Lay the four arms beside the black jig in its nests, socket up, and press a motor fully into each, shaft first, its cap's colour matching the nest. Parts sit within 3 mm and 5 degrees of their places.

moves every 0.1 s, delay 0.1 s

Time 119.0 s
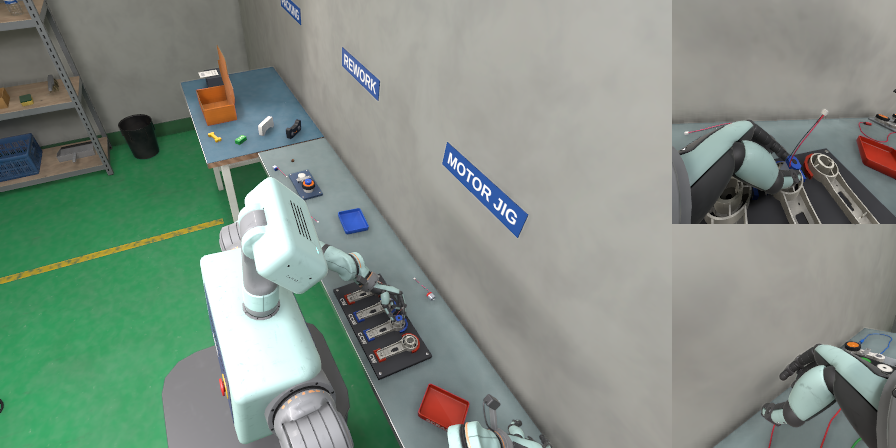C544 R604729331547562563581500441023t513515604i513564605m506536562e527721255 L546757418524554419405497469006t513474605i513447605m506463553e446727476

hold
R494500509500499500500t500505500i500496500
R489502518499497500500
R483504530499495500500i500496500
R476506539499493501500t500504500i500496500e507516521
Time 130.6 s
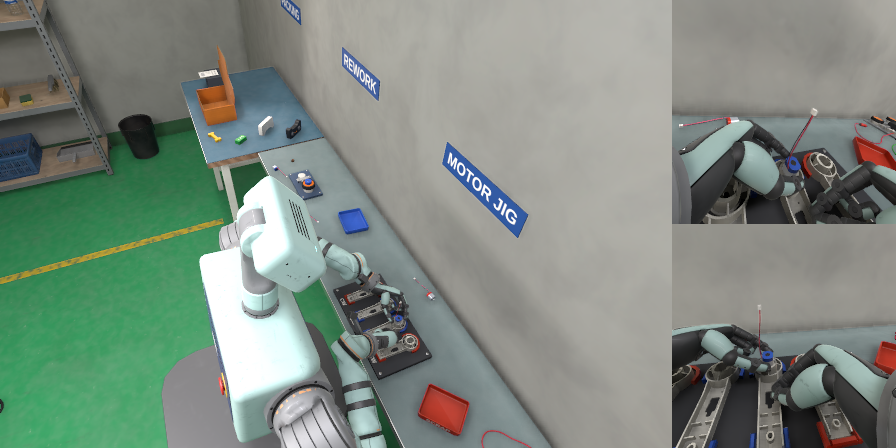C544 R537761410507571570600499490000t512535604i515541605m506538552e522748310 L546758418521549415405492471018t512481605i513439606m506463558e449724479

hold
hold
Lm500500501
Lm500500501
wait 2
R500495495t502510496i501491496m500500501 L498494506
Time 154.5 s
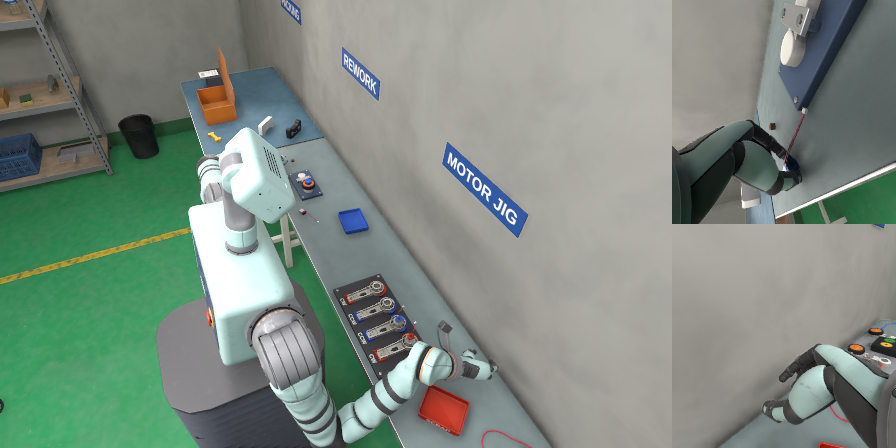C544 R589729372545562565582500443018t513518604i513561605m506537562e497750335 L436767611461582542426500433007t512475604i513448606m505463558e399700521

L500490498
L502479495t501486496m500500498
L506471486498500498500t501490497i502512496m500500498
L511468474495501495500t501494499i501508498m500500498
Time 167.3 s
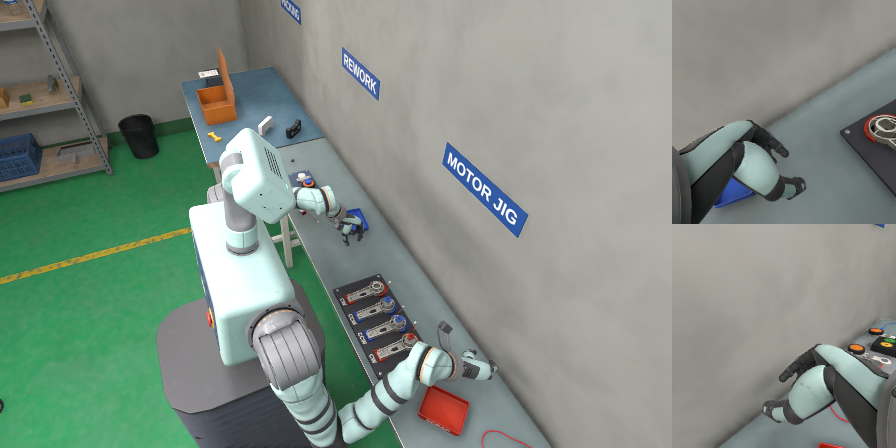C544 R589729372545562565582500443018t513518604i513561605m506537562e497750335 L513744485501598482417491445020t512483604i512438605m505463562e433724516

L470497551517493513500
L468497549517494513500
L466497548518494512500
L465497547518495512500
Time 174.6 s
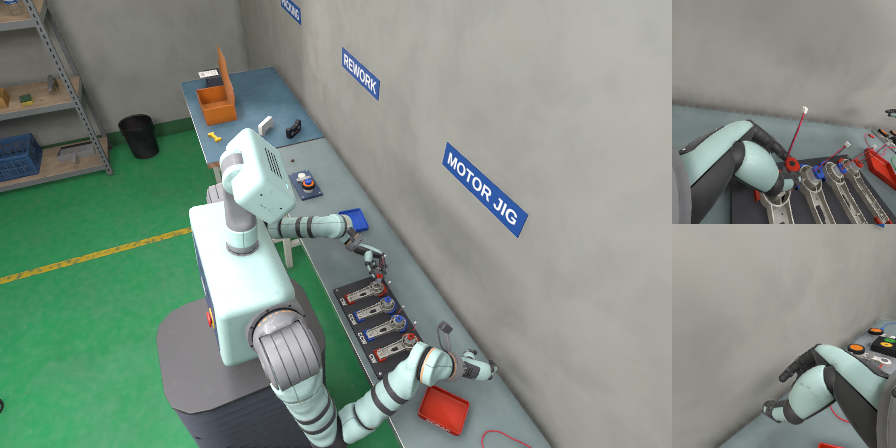C544 R589729372545562565582500443018t513518604i513561605m506537562e497750335 L534751451518538409408474470007t513475604i513449605m505462553e432742496

Lt501494499i501505499
Lm500500501
hold
Lm500500502
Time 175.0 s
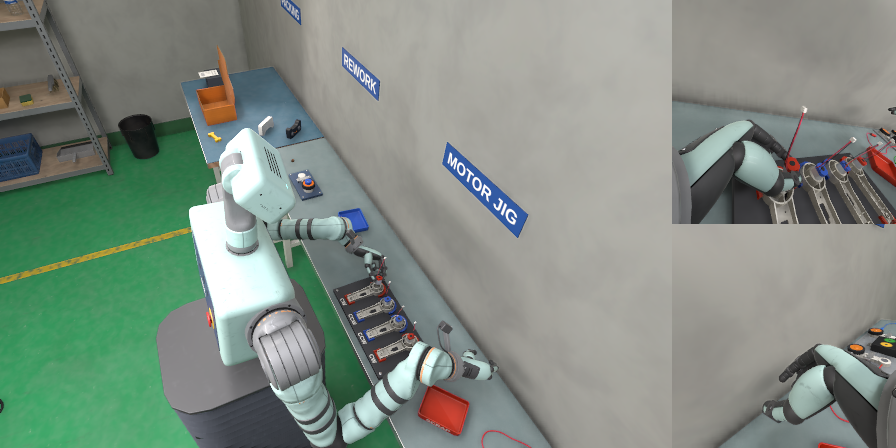C544 R589729372545562565582500443018t513518604i513561605m506537562e497750335 L534753451519538409408474470008t513476604i513448606m505462553e432742495

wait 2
L498505499501499500500
L497510499502499500500
L497508499
L499505500
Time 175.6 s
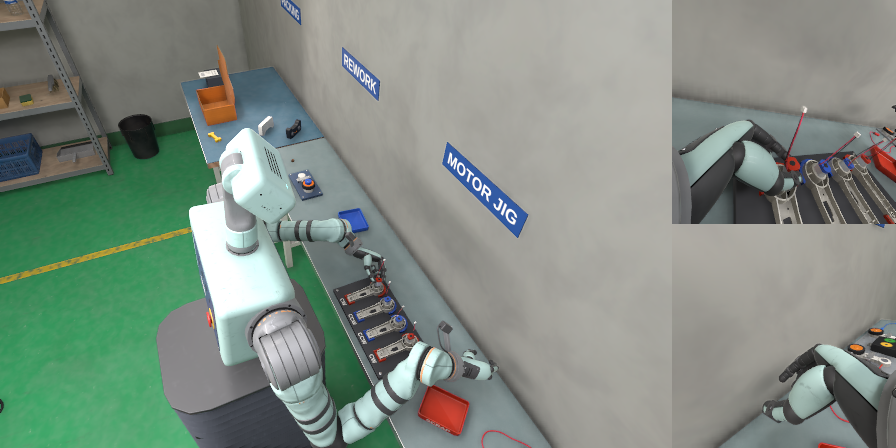C544 R589729372545562565582500443018t513518604i513561605m506537562e497750335 L534755451519539410409474469008t513475604i513447606m505462555e431743494

L500502501500499500500
L500499502500498501500
L500499502501497501500
L500498502504497500500
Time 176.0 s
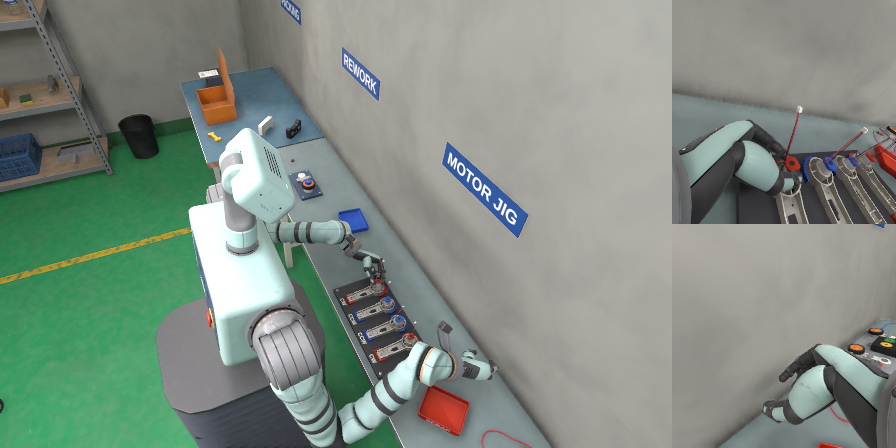C544 R589729372545562565582500443018t513518604i513561605m506537562e497750335 L534757451520539410409474468008t513476604i513448606m505462555e431743494

L499497499512498498500
L498497497519499496500
L498496496521499494500
L498497495520500493500
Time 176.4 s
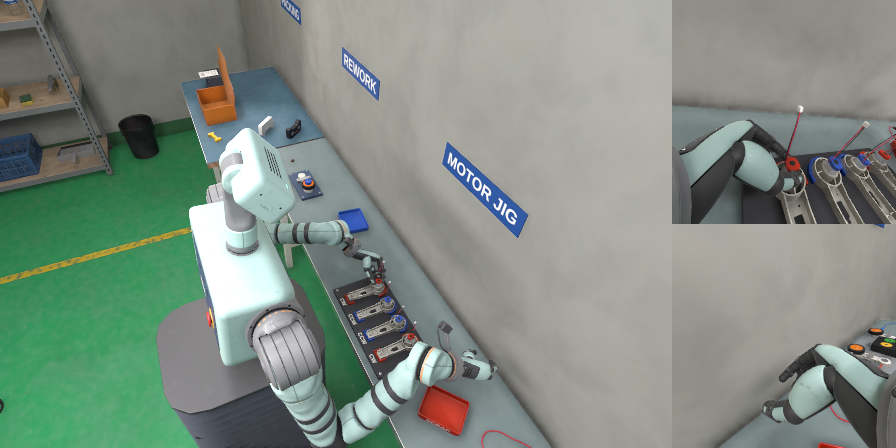C544 R589729372545562565582500443018t513518604i513561605m506537562e497750335 L534757452524553419410482461008t513476604i513448606m505462555e430744492

L498498496515504493500
L498499498510508494500
L498500499506503497500
L498500499502496500500
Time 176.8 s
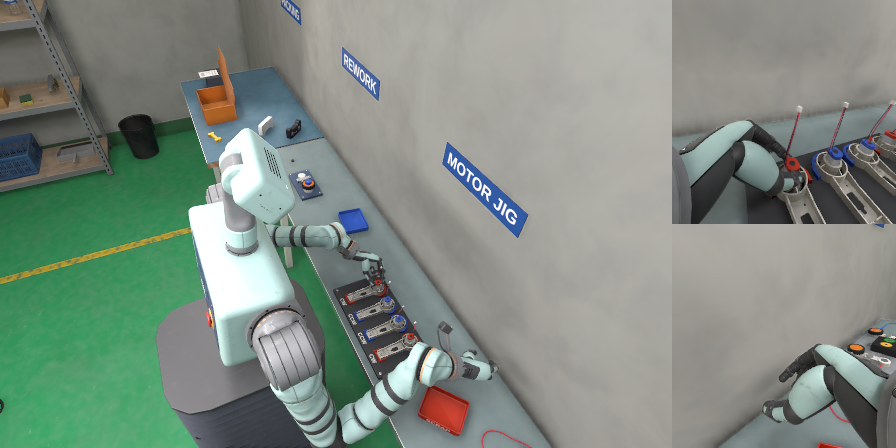C544 R589729372545562565582500443018t513518604i513561605m506537562e497750335 L533757450527568432407501464008t513476604i513448606m505462555e430745491

L499500499501497501500
L499500499501501501500
hold
hold
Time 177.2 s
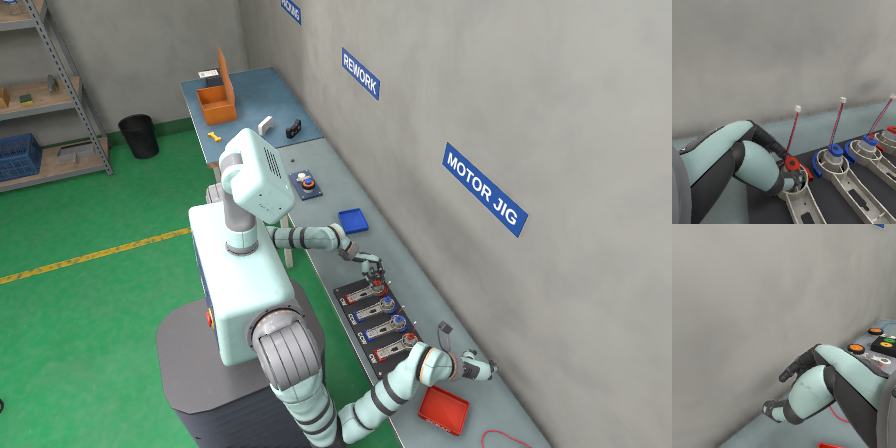C544 R589729372545562565582500443018t513518604i513561605m506537562e497750335 L533758450528570435407501462008t513476604i513448606m505462555e430745489

hold
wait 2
Lt500497499i500503499
Lt501500500i500501500
Lt500501500i500499500
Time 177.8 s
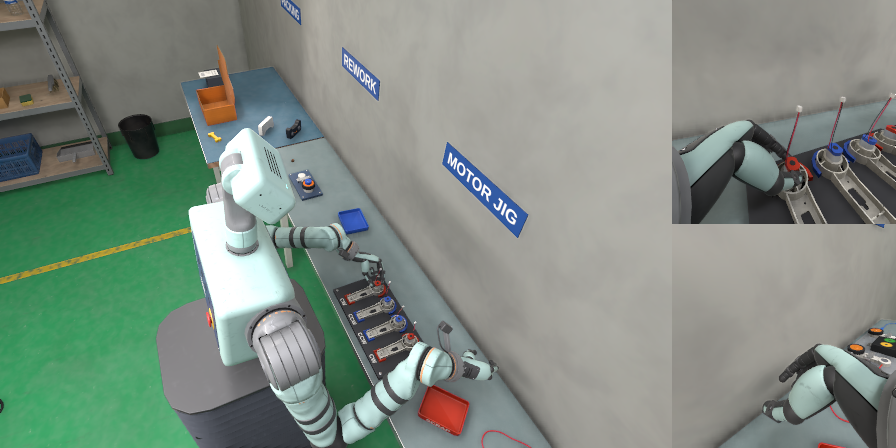C544 R589729372545562565582500443018t513518604i513561605m506537562e497750335 L533758450527570434407501462008t513476604i513447606m505462555e430745490

Lt500502500i500498500
Lt500502500i500498500
Lt500503500i500497500
Lt500505500i500493500m500501502
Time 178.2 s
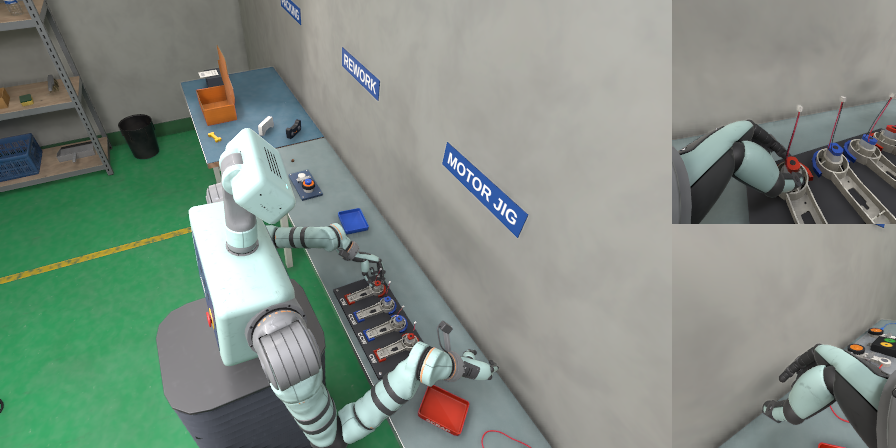C544 R589729372545562565582500443018t513518604i513561605m506537562e497750335 L533758450527570434407501462012t513478604i513445606m505462555e430745490

Lm500501504
Lt499502500i499496500m500500505
Lm500500505
Lm500500504
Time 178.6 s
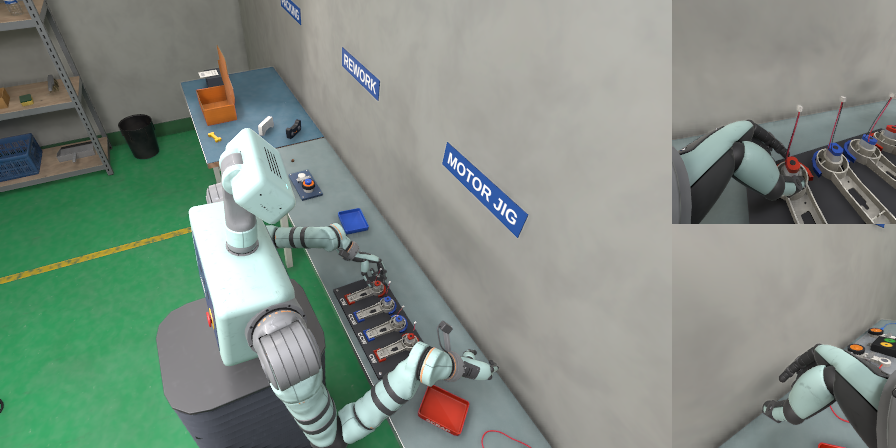C544 R589729372545562565582500443018t513518604i513561605m506537562e497750335 L533758450527570434407501462018t513482604i513439606m505463559e430745490

Lm500500502
Lm500500501
Lm500500501
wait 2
Rt504502500i500503500m500500502
Rt524514498i500516500m499500512
Rt540531488i504541492m497524539
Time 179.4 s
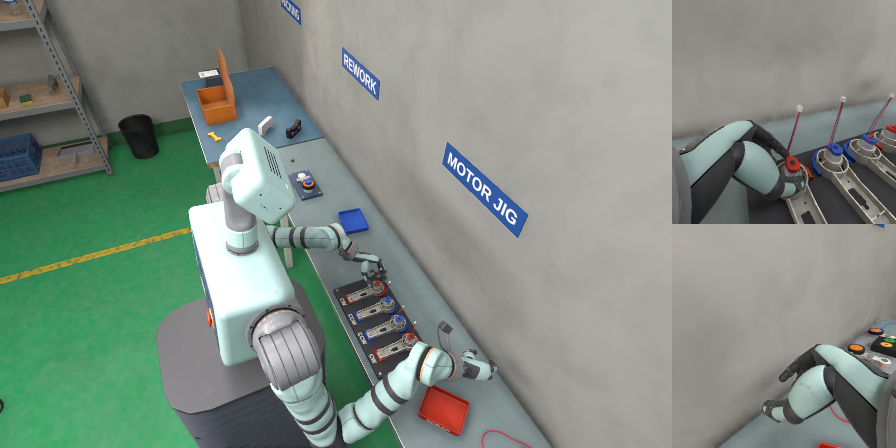C544 R589729372545562565582500443018t515518605i513562605m506536563e497750335 L533758450527570434407501462018t513482605i512439606m505464562e430745490

Rt540546474i505548484m497568537
Rt519554463i508539481m499586514
Rt496546465i507521485m501569491
Rt487528479i505510492m501533484
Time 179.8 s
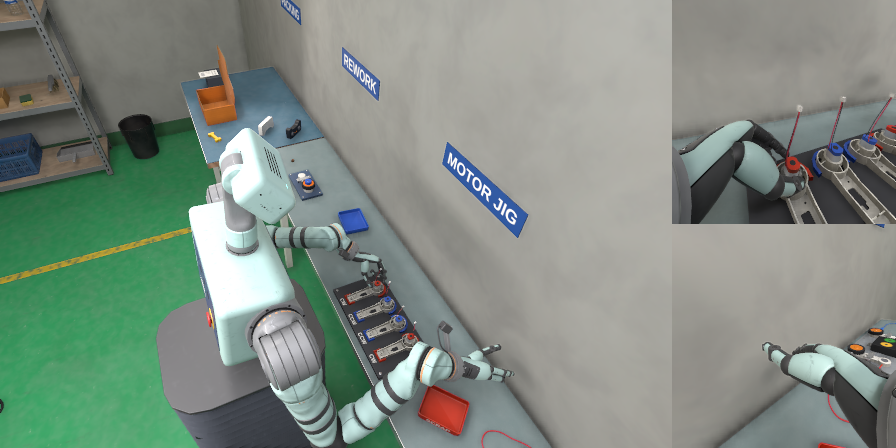C544 R589729372545562565582500443028t561568576i518611590m503606602e497750335 L533758450527570434407501462018t513482605i512439606m505464562e430745490

Rt493509493i501501500m501508494
Rt496496504i496484513m500484509
Rt495483510i492456522m500443512
Rt486471510i493433517m501419485
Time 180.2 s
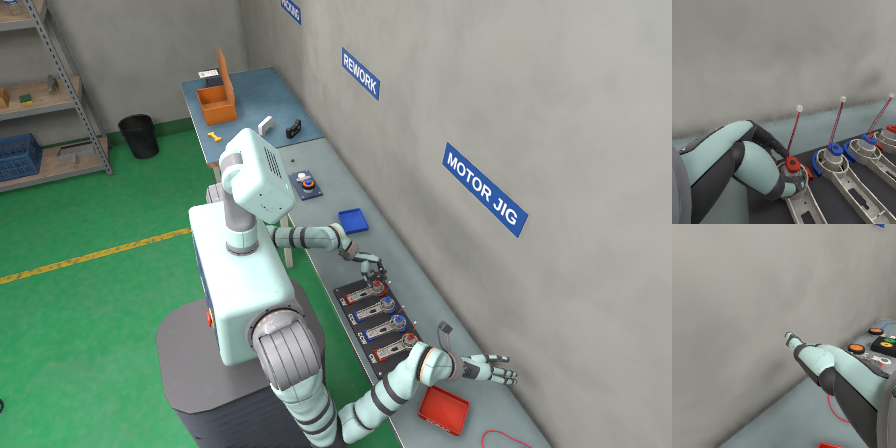C544 R589729372545562565582500443016t549583566i519609593m504615597e497750335 L533758450527570434407501462018t513482605i512439606m505464562e430745490

Rt476463502i497443508m502432463
Rt476467495m502466461
Rt482478495i501486498
Rt490488497m500499493
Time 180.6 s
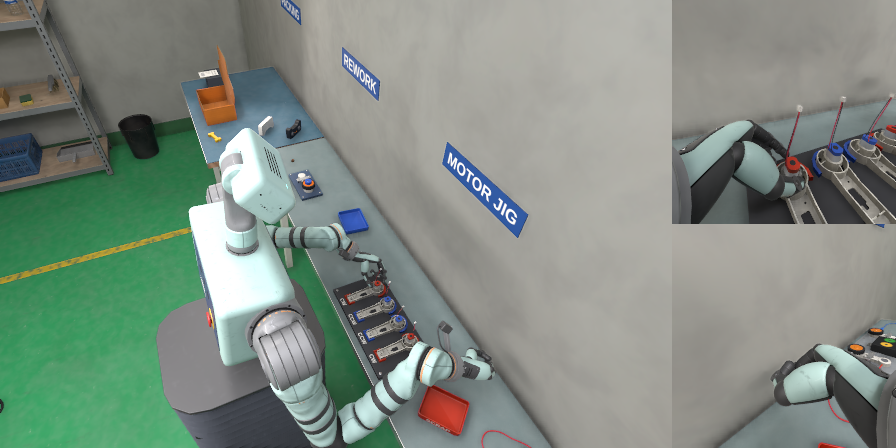C544 R589729372545562565582500443000t525546570i514547607m505537567e497750335 L533758450527570434407501462018t513482605i512439606m505464562e430745490

Rm500500497
R498501497499502500500t498497500i500497499m500500498 L498495503
R495505492496505500500t499498499i501496499e493501496 L496488508
R491510486493509500500e489500488 L493481515
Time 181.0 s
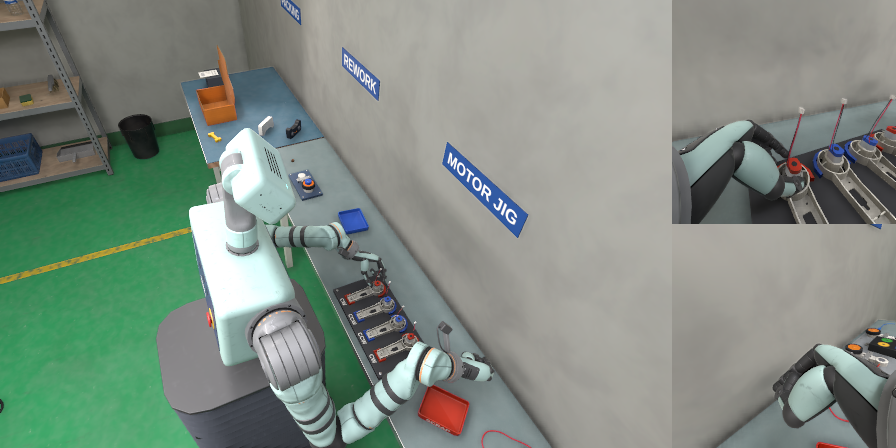C544 R589730371546563563581500441000t518538569i514543605m505537563e497751335 L533757451527570434407501462018t513482605i512439606m505464562e430745490

R487516480490513501500e483501489 L491475520500499500500
R484521474487516501500e477503496 L490474529499494500500e489492514
R483526470485519501500e475503493 L489477542499485499500
R483526470485519501500e479500489 L489480550499478498500
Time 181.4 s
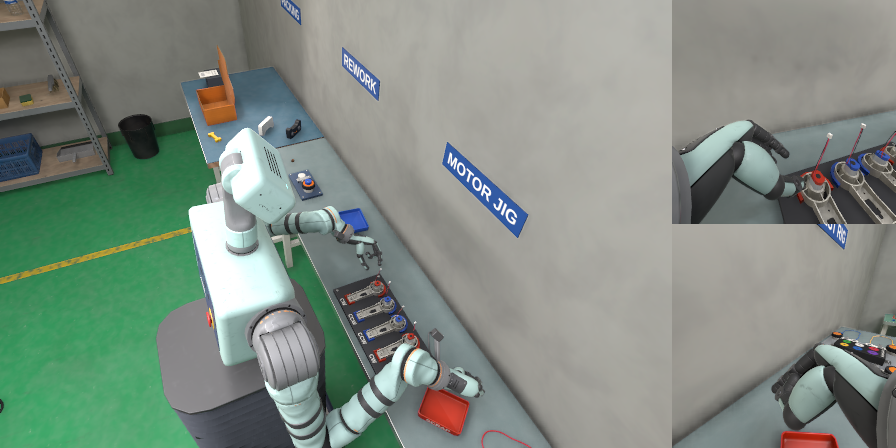C544 R584739361557572541567489426000t518537568i515541605m505537562e489751331 L529747463532570436410501456018t513482605i512439606m505464562e427741497

R485522473487516501500e483500494 L489482554498473497500
R489517479490513501500e487501501 L489483556498471497500
R492512485493509501500 L490484557498471497500
R496506492496505500500 L491484557498470497500
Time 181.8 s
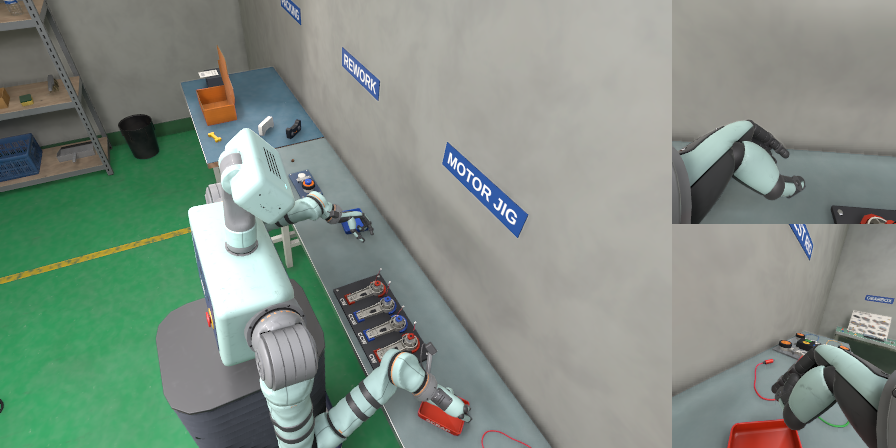C544 R578749349562577514549476416000t518537568i515541605m505537562e481751329 L525739487557566452434502424018t513482605i512439606m505464562e418742494

R498502497 L491484557498470497500
L491484553498471498500
L492485547499474498500
L493488537499479498500
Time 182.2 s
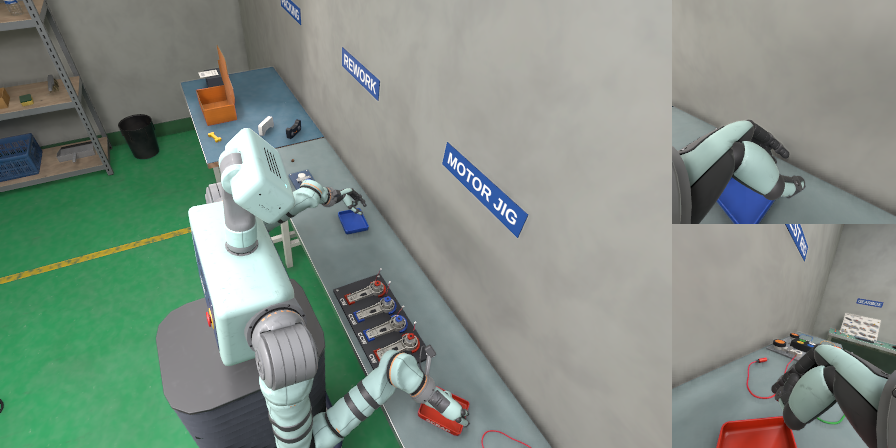C544 R578750348563577510546474415000t518537568i515541605m505537562e479751329 L522732512575563478472500404018t513482605i512439606m505464562e419745489

L495492526500485499500
L497495515500491499500
hold
hold
